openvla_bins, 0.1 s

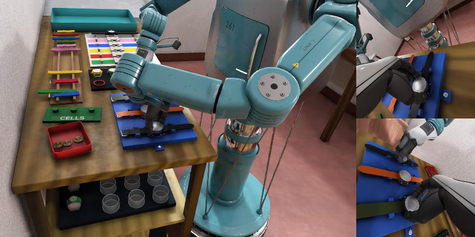R -122 -85 900, -10 82 57, -39 49 -78, 40, tips 14 19 124, 24 74 125, 6 74 125. L -64 18 766, -10 81 58, -39 50 -77, 39, tips 16 -19 124, 24 -74 125, 6 -73 125. Base. Camera 1297, 11 -81 -57

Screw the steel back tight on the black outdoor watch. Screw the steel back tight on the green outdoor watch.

128 128 128 131 107 115 114 128 126 128 128 128 128 128 128 128 128 128 128 131 108 114 111 128 129 128 128 127 128 128 127 128 128 128 128
